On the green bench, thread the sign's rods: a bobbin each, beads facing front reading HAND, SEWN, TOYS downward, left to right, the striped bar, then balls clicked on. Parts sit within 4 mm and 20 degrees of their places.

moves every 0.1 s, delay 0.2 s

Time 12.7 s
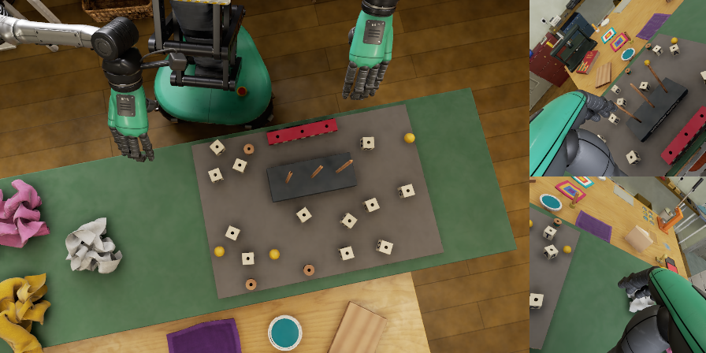C582 R437699302500600500491500400096t515488623i521606624m504606625r487607622l472604602e359670351 L543689333500600500510500600096t515512623i521394624m504394625r487393622l472396602e565698414

hold
Rm500498500
Ri498500500m500481499r500489501l500498501
Ri496500500m500456485r500458494l502476507
Ri495500500m502445462r502437467l506446496
Rm502459456r503450448l507439468
Ri498500500m502483469l505462455
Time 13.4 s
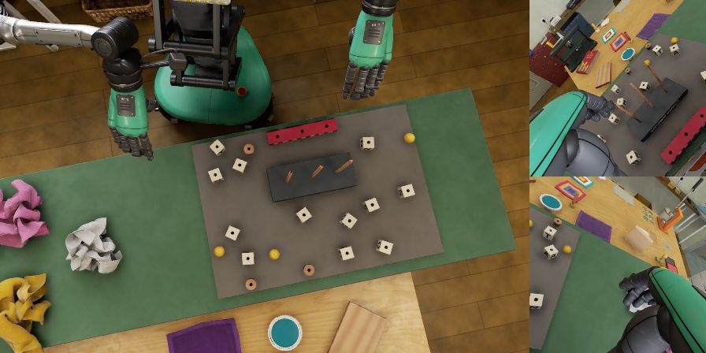C582 R437699302500600500491500400086t515488623i518605624m504572617r487576620l473589608e359670351 L543689333500600500510500600096t515512623i521394624m504394625r487393622l472396602e565698414

Rl501489465
Rm500499494l500500486
Rm500500496r500500495l501500495
Rl501501496 Lm500502500
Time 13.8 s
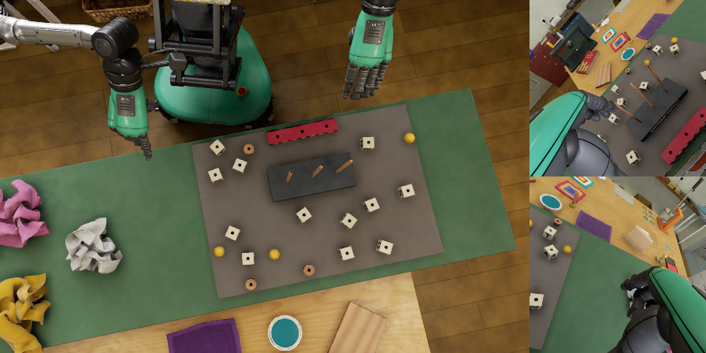C582 R437699302500600500491500400072t515488623i515605624m506544578r490540571l478538564e359670351 L543689333500600500510500600096t515512623i521394624m504394625r487393622l472396602e565698414

Rr500501497l500501497 Li498500500m500519499r500511501l500502501
Li496500500m500544485r500542494l502524507
Li495500500m502555462r502563467l506554496
Lm502541456r503550448l507561468
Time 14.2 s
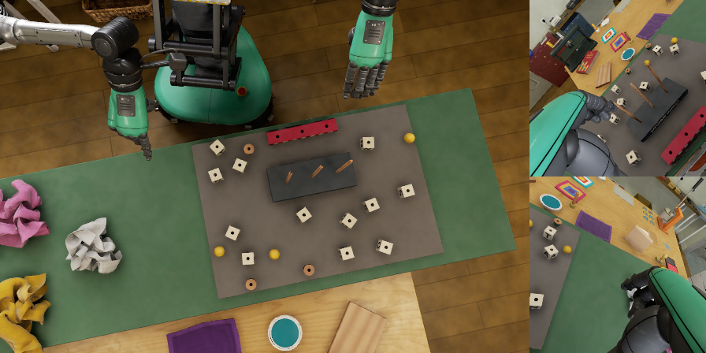C582 R437699302500600500491500400072t515488623i515605624m506544575r490540567l479539560e359670351 L543689333500600500510500600096t515512623i521394624m504400625r487396622l472396603e565698414

Li498500500m502517469r502523457l505538455
Ll501511465
Lm500501494l500500486
Lm500500496r500500498l501500497
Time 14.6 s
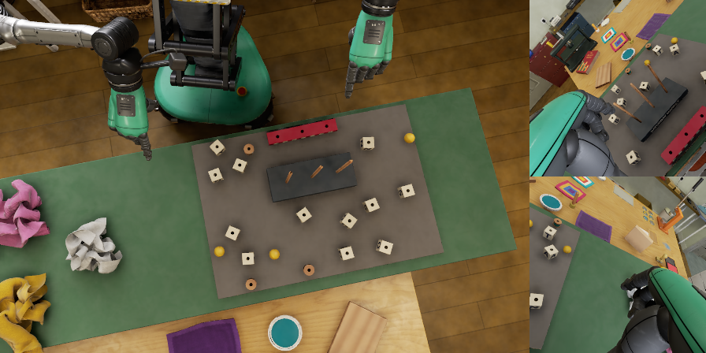C582 R437699302500600500491500400072t515488623i515605624m506544575r490540566l479539560e359670351 L543689333500600500510500600071t515512623i516395624m506456579r490460572l479463570e565698414

R500495500 Lr500500498l501500498
R500488500 Lr500500498
R500476501 Lr500500498
R500466501 Ll500500499
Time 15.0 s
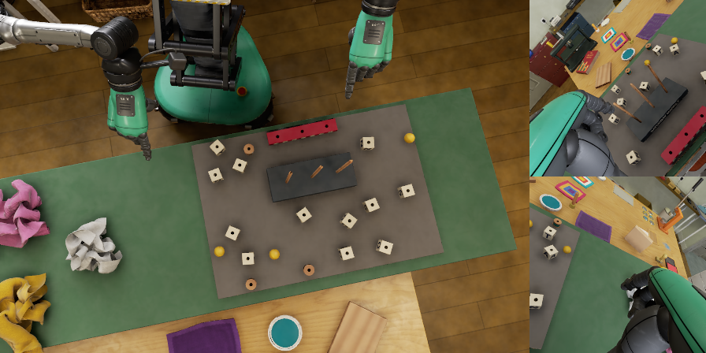C582 R437699302500600500491500400072t515488623i515605624m506544575r490540566l479539560e359670351 L543689333500600500510500600072t515512623i515394624m506456575r490461569l479462562e565698414

R500465500
R500472500 Lr500499499l500499499
R500484500
R499493500 Lr500499499
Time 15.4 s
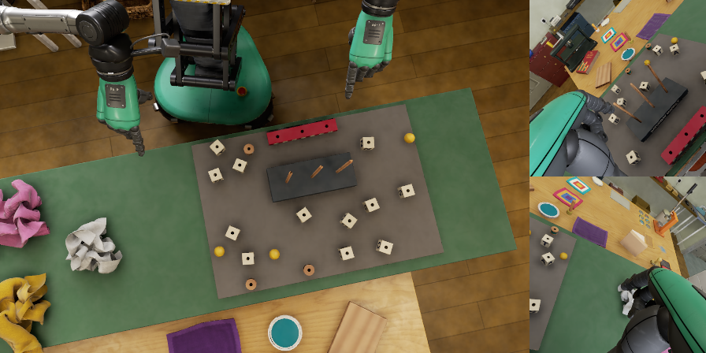C582 R437686302500600500491500400072t515488623i515605624m506544575r490540566l479539560e361665352 L543689333500600500510500600072t515512623i515394624m506456575r490461567l479462561e565698414

hold
hold
hold
hold
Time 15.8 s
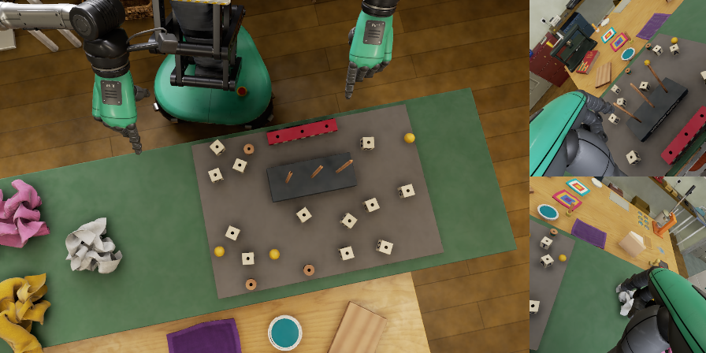C582 R437683302500600500491500400072t515488623i515605624m506544575r490540566l479539560e362663352 L543689333500600500510500600072t515512623i515394624m506456575r490460566l479461560e565698414

L500499500499500500500
L499497498498501500500
L498494495496501500500
L498492491494501499500
L497490489492502499500e500503495
L497487487490503499500e500504494
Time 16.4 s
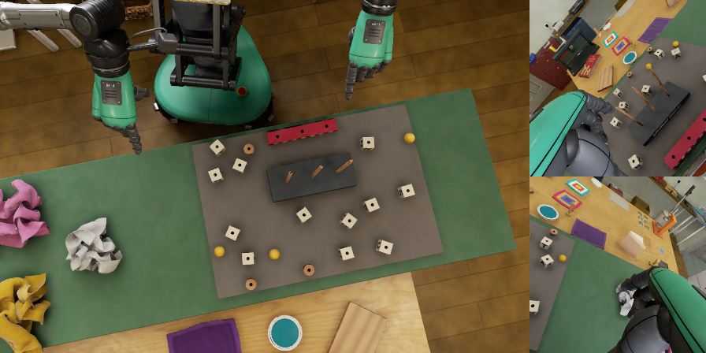C582 R437683302499600500491500400072t515488623i515605624m506544575r490540566l479539560e361663352 L543688332500600498510502599072t515512623i515394624m506456575r490460566l479461560e565698414

L496482485487503499500e499504492
L495478482485504498500e500504493
L494474482483504498500e499503491
L494472481481504498500e499504491
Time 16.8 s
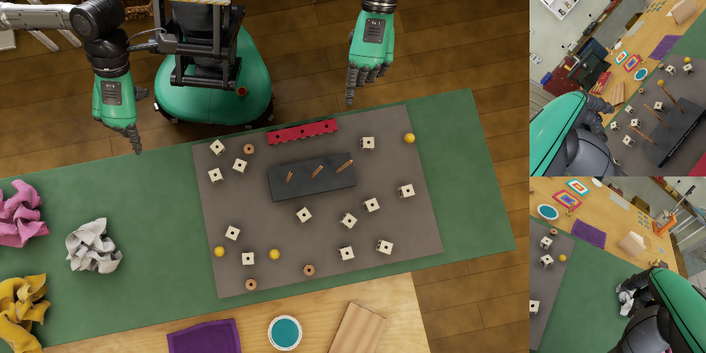C582 R437683302499600500491500400072t515488623i515605624m506544575r490540566l479539560e362663352 L541681325502598481514518597072t515512623i515394624m506456575r490460566l479461560e565699412

L493465481479505497500e499503490
L492462482477505496500e499503489
L491455483475505495500e499502487
L490450486474505494500e499502486
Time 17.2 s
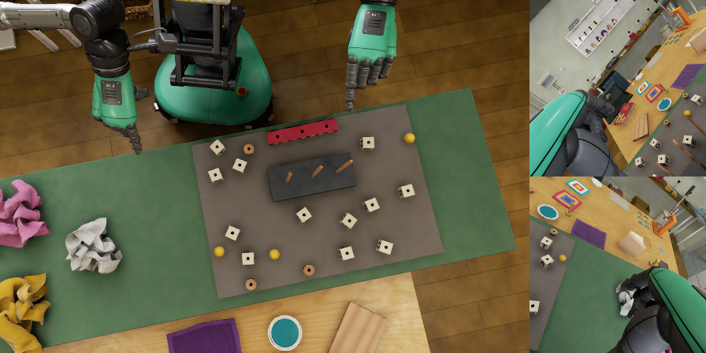C582 R437683302499600500491500400072t515488623i515606624m506544575r490540566l479539560e361663352 L539669316503590456522542588072t515512623i515394624m506456575r490460566l479461560e564699408

L488444489472505493500e499500485
L487441493470504492500e499499486
L484440496469503488500e499497485
L480440497468501482500e499492484
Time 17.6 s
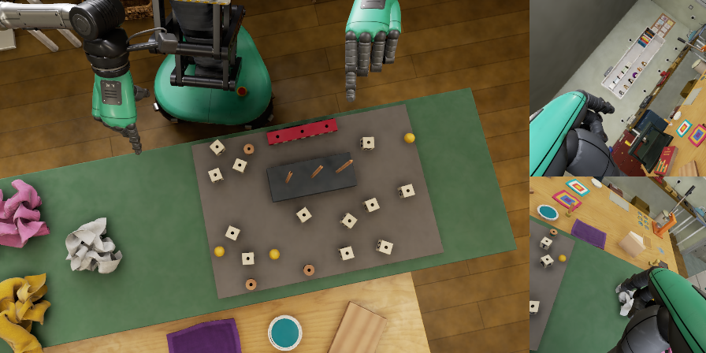C582 R437683302499600500491500400072t515488623i515606624m506544575r490540566l479539560e361663352 L535647309507567426532568565072t515512623i515394624m506456575r490460566l479461560e564699402

L472447495470497473500e501485487
L465463490475492464500e502476490
L461483485481487457500e502470494
Re500500499 L461500481485484452500e502469499
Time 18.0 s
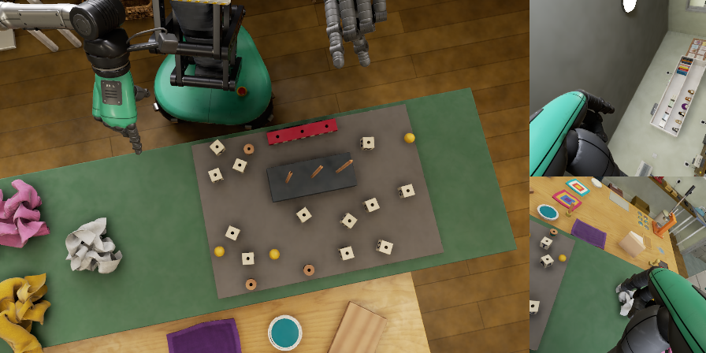C582 R437683302499600500491500400072t515488623i515605624m506544575r490540566l479539560e362663352 L527623306522528406555576535072t515512623i515394624m506456575r490460566l479461560e564695396

L463510481486483449500e502468503
L464512485485485446500
L463512490484488443500
L463508496483491441500e498475507
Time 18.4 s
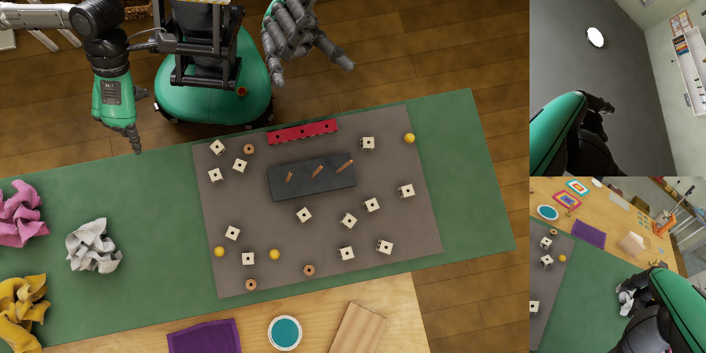C582 R436683302500600500491500400072t515488623i515605624m506544575r490540566l479539560e362663352 L512621299546484413585534539072t515512623i515394624m506456575r490460566l479461560e565682396

L465508500481494439500e498471517
L469508504480496438500e499474523
L473514506480498438500e498480523
L478522507480499439500e498485524
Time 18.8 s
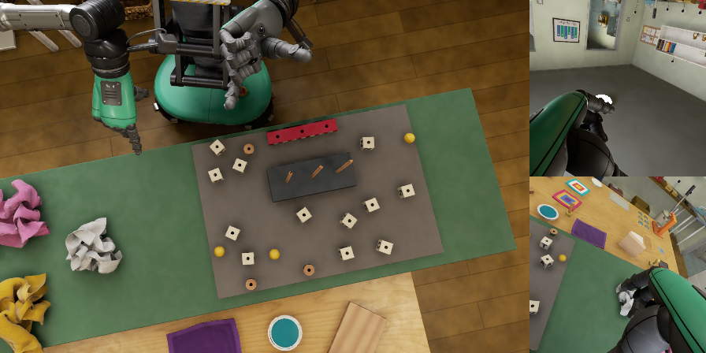C582 R436683302500600500491500400072t515488623i515606624m506544575r490540566l479539560e362663352 L496622298519433429582471550072t515512623i515394624m506456575r490460566l479461560e565671399

L486527509480500439500e498488527
L492534513480502440500
L496537519478505442500
L499538524478509445500
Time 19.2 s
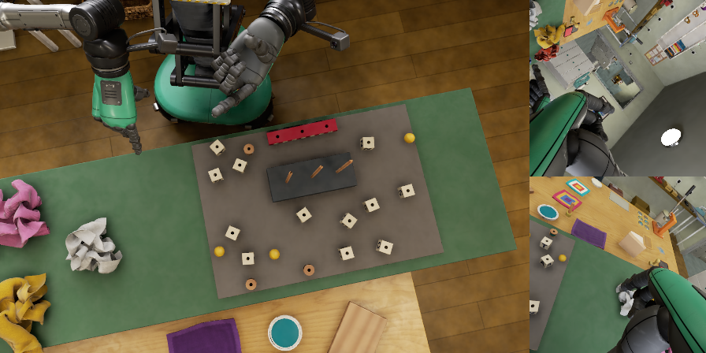C582 R436683302500600500491500400072t515488623i515606624m506544575r490540566l479539560e362663352 L486630301463424447543435563072t515512623i515394624m506456575r490460566l479461560e564664409

L500534527479512449500
L501528527480513453500e501515512
L501524524482513456500e503518503
L505520519484511459500e504521495
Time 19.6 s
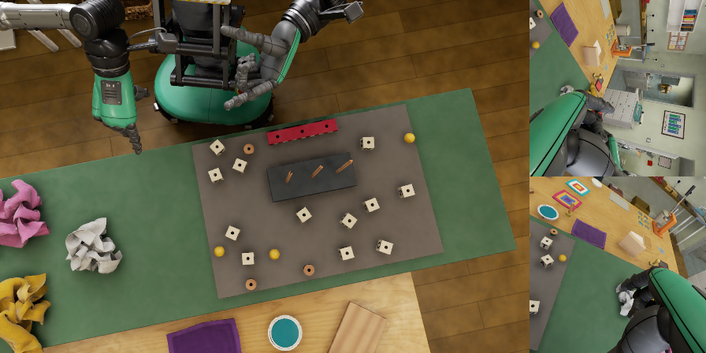C582 R437683302500600500491500400072t515488623i515605624m506544575r490540566l479539560e362663352 L483645312412462473501441581072t515512623i515394624m506456575r490460566l479461560e564666419

L510516513486508461500e504518489
L517513507488504464500e504517488
L522510502490501466500e503512486
L526508499492498469500e502510486
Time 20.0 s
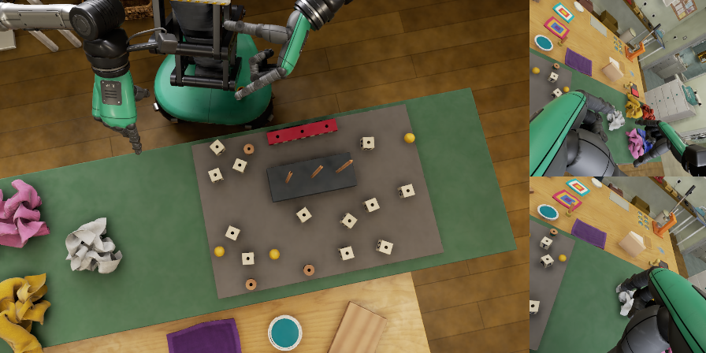C582 R437683302500600500491500400072t515488623i515606624m506544575r490540566l479539560e362663352 L486657321403521491485468594072t515512623i515394624m506456575r490460566l479461560e565674419

L529504497493495471500e502509487
L530501495494493474500e502509486
L531497495495492477500e501505487
L530495496496491480500e501503489
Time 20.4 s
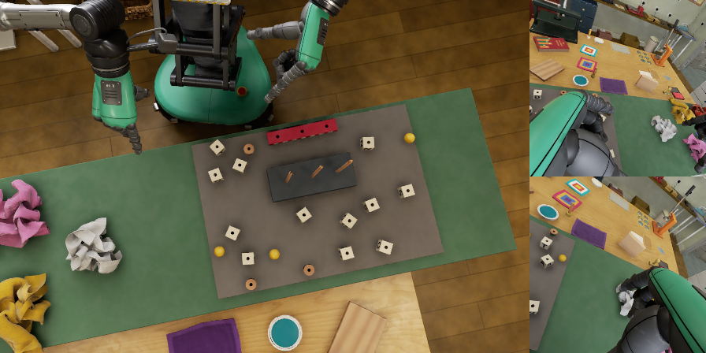C582 R437683302500600500491500400072t515488623i515606624m506544575r490540566l479539560e362663352 L498661320420558483472488595072t515512623i515394624m506456575r490460566l479461560e566678414

L528493498497491483500e500501489
L525491499497491486500e500501491
L522492499498492488500e501502492
L518493499498493491500
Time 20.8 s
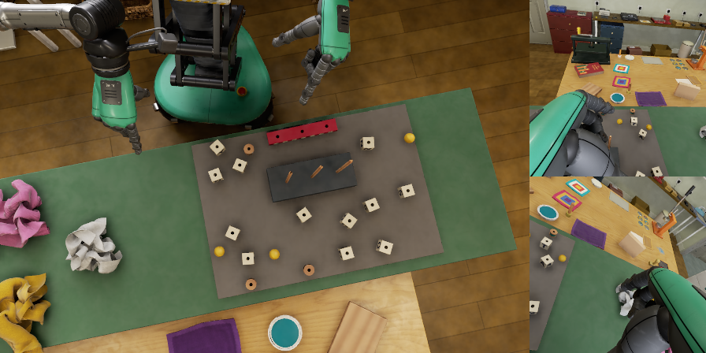C582 R437683302500600500491500400072t515488623i515605624m506544575r490540566l479539560e362663352 L511660318441575472459502591072t515512623i515394624m506456575r490460566l479461560e566680410

L514494500498494493500
L510496501499496495500
L506497501500498497500
hold
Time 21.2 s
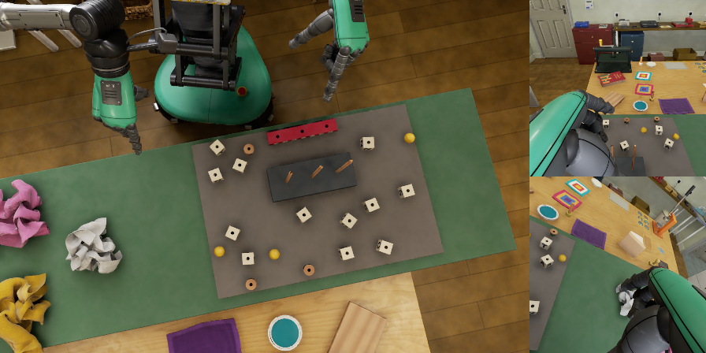C582 R437683302500600500491500400072t515488623i515606624m506544575r490540566l479539560e362663352 L518658318453581464451510587072t515512623i515394624m506456575r490460566l479461560e566680407

hold
hold
hold
R500502500 L499502500
R500508499e498504499 L499508499e500505502
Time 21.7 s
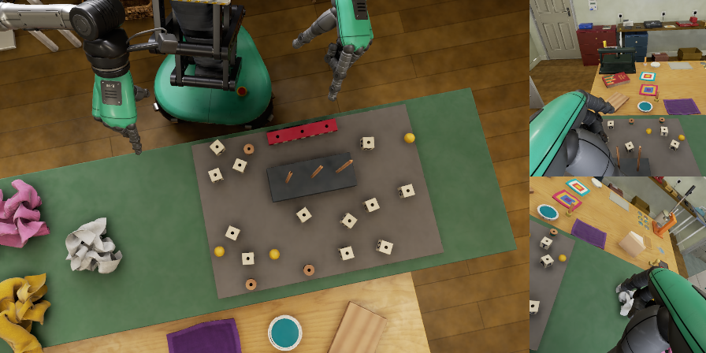C582 R437683302500600500491500400072t515488623i515606624m506544575r490540566l479539560e362663352 L520657318455582464451511586072t515512623i515394624m506456575r490460566l479461560e566680407

R500517499501500500500e497509498 L500517498e499509507
R500525498e496514497 L500524498e498511512
R500525499e496518495 L500524498501500500500e498512511
R500522499e497520494 L500522499e498515506
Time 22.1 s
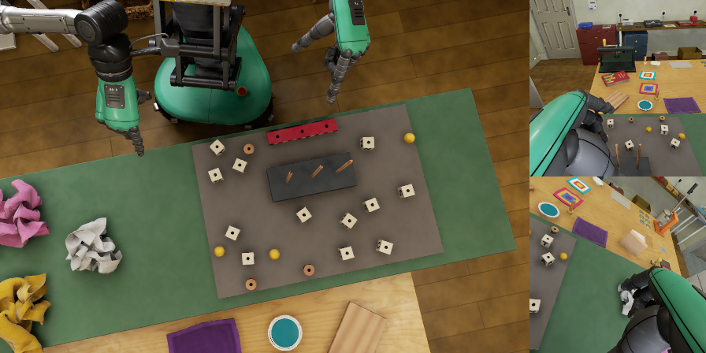C582 R437686302500600501491501400072t515488623i515605624m506544575r490540566l479539560e361665351 L519661317455582464451511586072t515512623i515394624m506456575r490460566l479461560e566682408

R500517500e498518494 L500517500e498515504
R500517500e498518494 L500517500e497514506
R500521501e498521493 L500521501e496515508
R500521501e498522493 L500520501e496516507
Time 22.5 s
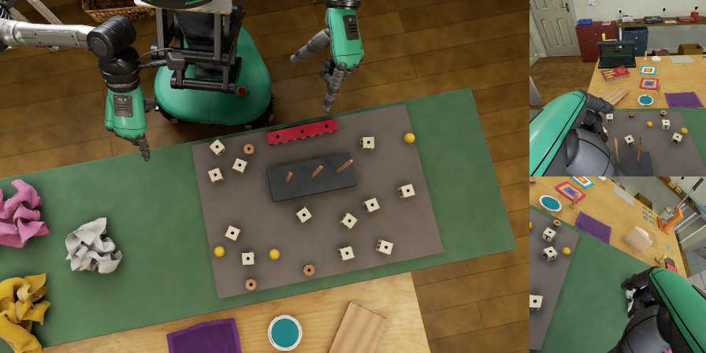C582 R437696301500600501491501400072t515488623i515606624m506544575r490540566l479539560e360672349 L519670317455582465451510586072t515512623i515394624m506456575r490460566l479461560e565687412

R500517501e498519494 L499517501e495514508
R500515502e499518494 L500516502e495515507
R500511502e500517494 L500513503499500500500e495516504
R500502502499500500500 L500503503e496509504
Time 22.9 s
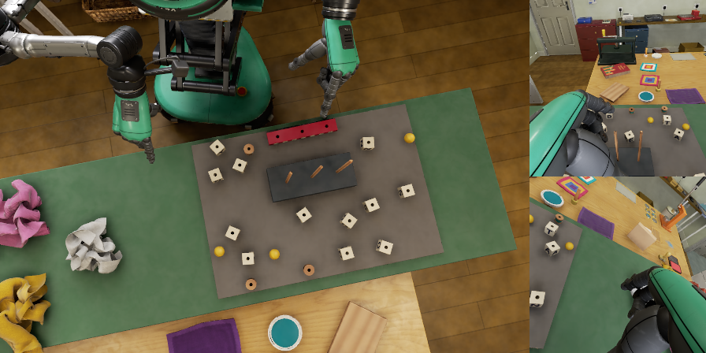C582 R437705301500600501491501400072t515488623i515606624m506544575r490540566l479539560e359680347 L519679317455582465451510586072t515512623i515394624m506456575r490460566l479461560e564693415

hold
hold
hold
hold
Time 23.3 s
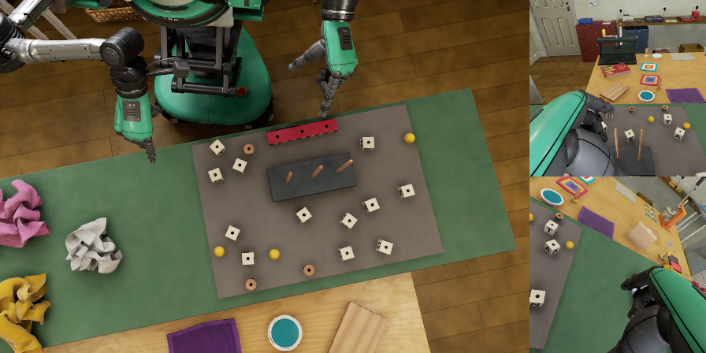C582 R436707302499600500491500400072t515488623i515606624m506544575r490540566l479539560e359685345 L519681318455582464450511586072t515512623i515394624m506456575r490460566l479461560e562697416

hold
B501503502
B505511508
B510523516
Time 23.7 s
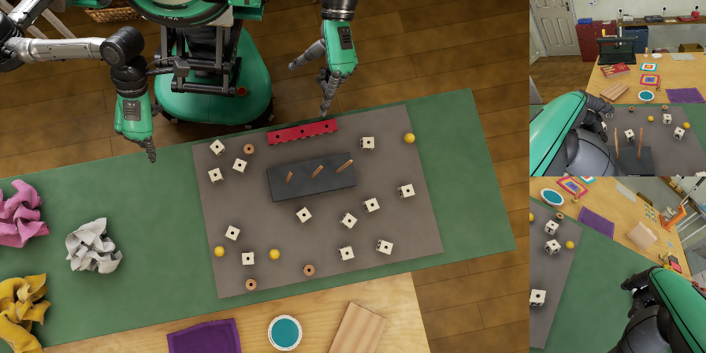C582 R437707302499600500491500400072t515488623i515606624m506544575r490540566l479539560e359685345 L519681318455582464451511586072t515512623i515394624m506456575r490460566l479461560e562697417

R504501499 L505502499500500500500 B515536525
B519547532
B522555538
B524560541
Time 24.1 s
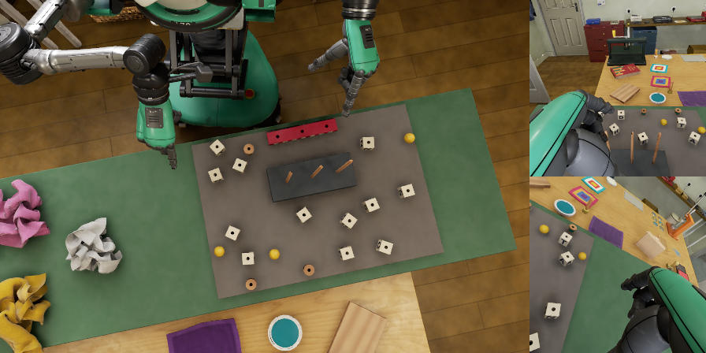C582 R452707297500600500496500400072t515488623i515606624m506544575r490540566l479539560e370685338 L534680317458582461446512583072t515512623i515394624m506456575r490460566l479461560e570697417

B525562543
B525562543
L500500500 B523558541
B521552537
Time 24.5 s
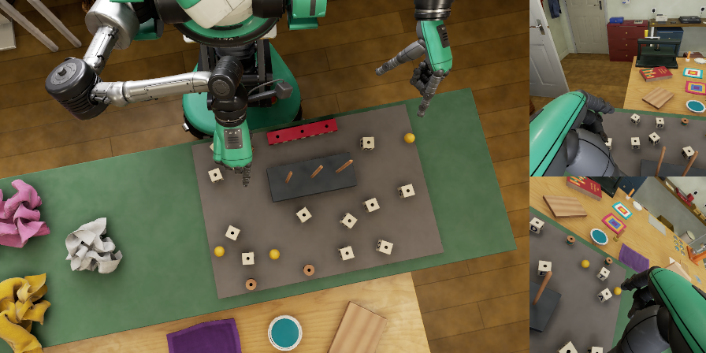C582 R491707288499600500508500400072t515488623i515606624m506544575r490540566l479539560e403685319 L571681317462582457437511577072t515512623i515394624m506456575r490460566l479461560e593697421

B518544531
B514534524
B509521515
hold
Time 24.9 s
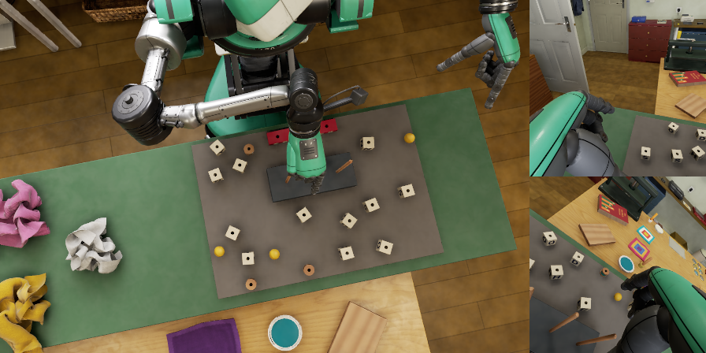C582 R525707284499600500517500402072t515488623i515606624m506544575r490540566l479539560e436685306 L601681321466582453430511570072t515512623i515394624m506456575r490460566l479461560e613697427

hold
hold
hold
hold
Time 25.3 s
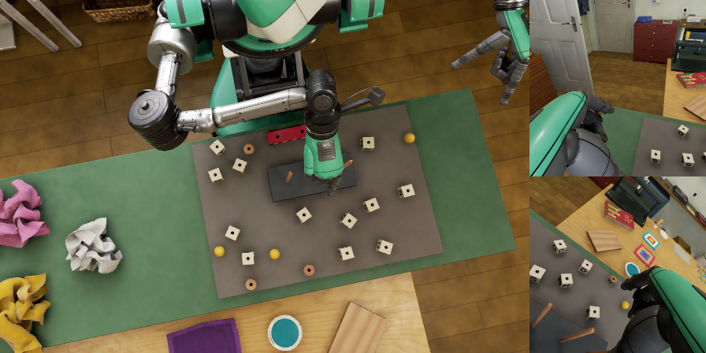C582 R530707284499600500519500402072t515488623i515606624m506544575r490540566l479539560e444685303 L605681322467582453428511569072t515512623i515394624m506456575r490460566l479461560e618697429

hold
hold
hold
hold
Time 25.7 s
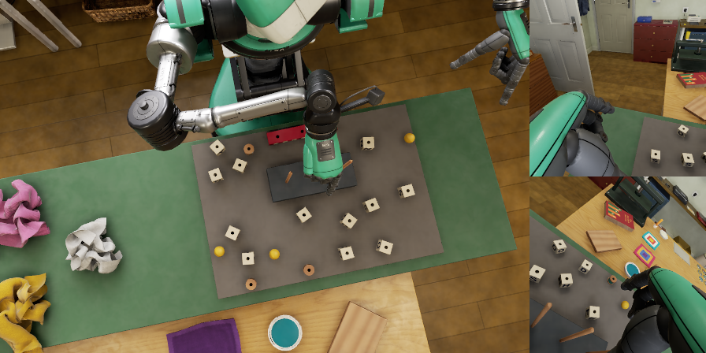C582 R530707284499600500519500402072t515488623i515606624m506544575r490540566l479539560e444685303 L606681322467582453428511569072t515512623i515394624m506456575r490460566l479461560e618697429

hold
R500500501
R494498504500501500500t500506501i500495501e492494503
R487497509500503499500t500511501i500489501e486488506
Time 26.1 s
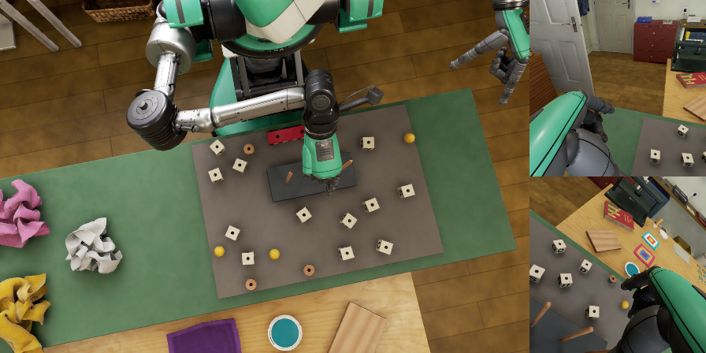C582 R530707284499600500519500402072t515488623i515606624m506544575r490540566l479539560e444685303 L605681322467582453428511569072t515512623i515394624m506456575r490460566l479461560e618697429

R481498514500507498500t500512501i500488501e480484509
R478501517500511497500t500513500i500487500e480484510
R478504516501515496500t500512500i500487500e481484511
R480506514501518496500t500505500i500495500e485483512
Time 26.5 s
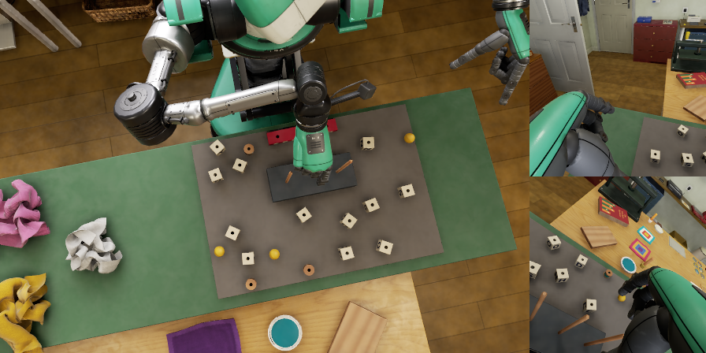C582 R525706288501600500513500401054t515500624i516593625m506544575r490540566l479539560e439681305 L605681322467582453428511569072t515512623i515394624m506456575r490460566l479461560e618697429

R483508513501519496500t501519499i501481499m500500498r500500498l500500498e489481513
R485509512500519496500t500504500i500497500m500500499r500500499l501500500e491479515
R487509511499519495500t500512499i500487499m500500499r500500499l500500499e493479515
R487511510499520495500t499495500i499507500m500500501r500500501l500500501e496487510
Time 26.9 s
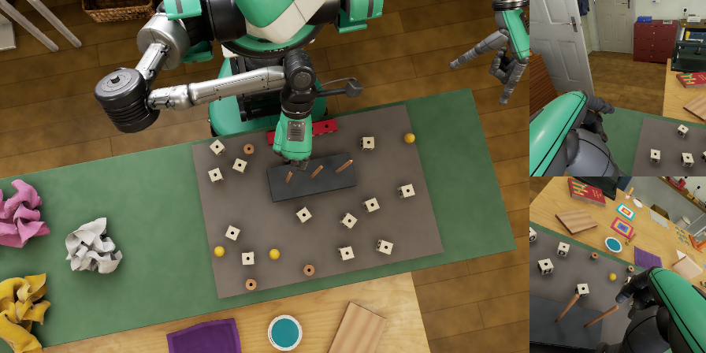C582 R517709293507600499488500401030t516515624i516576625m506544574r490540565l478539559e432674310 L605681322467582453428511569072t515512623i515394624m506456575r490460566l479461560e618697429

R487511509499519495500e499491507
R488513509499519496500e500488509
R488513509498519496500e502488509
R489513509498520496500e504493505
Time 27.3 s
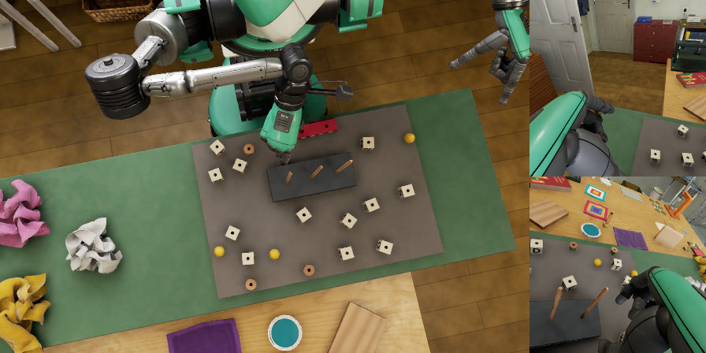C582 R512714297514599494462500408034t515513624i515580625m506544574r490540566l478539559e430668314 L605681322467582453428511569072t515512623i515394624m506456575r490460566l479461560e618697429

R489513509498519496500
R490514509498519497500
R490515509497519497500
R490515509497520497500
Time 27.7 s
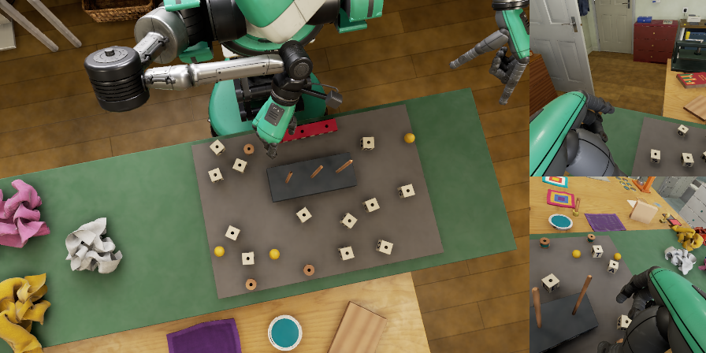C582 R508718300517598488441500419036t515512624i515582625m506544574r490540566l478539559e431665316 L605681322467582453428511569072t515512623i515394624m506456575r490460566l479461560e618697429

R490514509497520497500
R490514508496519497500e510491505
R490515508496519497500e512486510
R491515509496519498500e513487508
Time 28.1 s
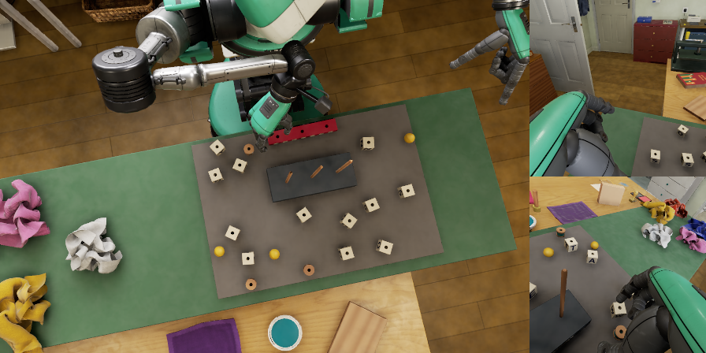C582 R503725303516596478419500441036t515512624i515582625m506544574r490540566l478539559e434664316 L605681322467582453428511569072t515512623i515394624m506456575r490460566l479461560e618697429

R491515509496519498500e515495502
R492515508496519498500e514499499
R492515507496520498500e515500498
R492516507496520499500e516501498
